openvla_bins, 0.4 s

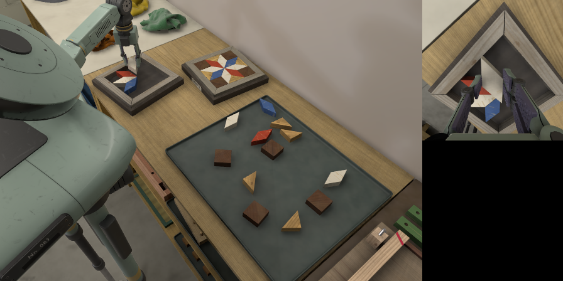R -328 -330 1341, 0 65 76, 100 -2 1, 38. Base. Camera 882, -1 -65 -76

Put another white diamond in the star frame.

128 133 131 128 128 128 0 128 128 128
